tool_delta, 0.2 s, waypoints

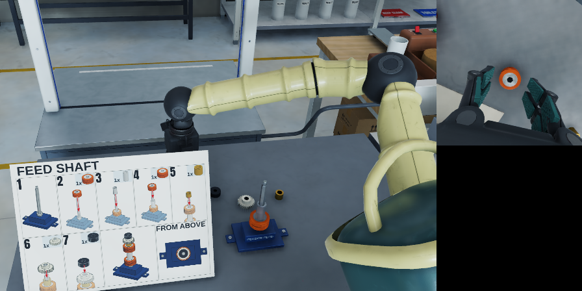R -69 785 883, 0 100 0, 92 0 38, 68. Base. Camera 850, 3 61 79, 100 -4 0

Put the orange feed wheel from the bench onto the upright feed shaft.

R499501507500500500500 B500500500
